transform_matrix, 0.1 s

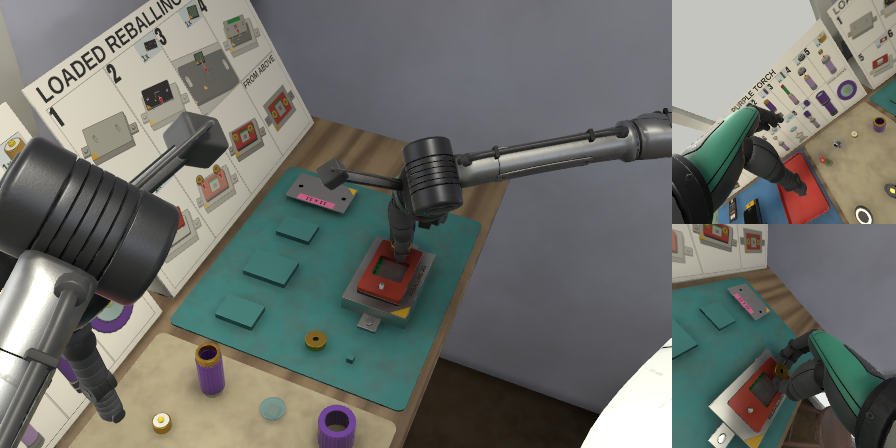R 445 -433 871, 1 1 -100, 37 -93 -1, 17, tips 15 31 124, 23 63 125, 6 63 125, -10 42 56, -22 42 51. L 521 26 1103, 0 0 -100, -100 0 0, 96, tips 15 12 123, 21 -106 124, 4 -106 125, -13 -107 122, -28 -104 102. Base. Camera 219 187 1508, 34 -65 -68, -87 -48 3
right matrix: 0.927 0.375 0.014 0.445 0.375 -0.927 0.012 -0.433 0.018 -0.006 -1.000 0.871; gripper: 0.017; thumb: 0.015 0.031 0.124; index: 0.023 0.063 0.125; middle: 0.006 0.063 0.125; ring: -0.010 0.042 0.056; little: -0.022 0.042 0.051
left matrix: 0.001 -1.000 0.000 0.521 -1.000 -0.001 0.001 0.026 -0.001 0.000 -1.000 1.103; gripper: 0.096; thumb: 0.015 0.012 0.123; index: 0.021 -0.106 0.124; middle: 0.004 -0.106 0.125; ring: -0.013 -0.107 0.122; little: -0.028 -0.104 0.102
base: 0.000 0.000 0.000

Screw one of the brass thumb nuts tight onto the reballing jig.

right matrix: 0.994 -0.113 -0.001 0.446 -0.113 -0.994 0.006 -0.434 -0.002 -0.006 -1.000 0.871; gripper: 0.002; thumb: 0.016 0.044 0.120; index: 0.023 0.057 0.123; middle: 0.006 0.055 0.122
left matrix: 0.001 -1.000 -0.001 0.521 -1.000 -0.001 0.000 0.026 0.000 0.001 -1.000 1.102
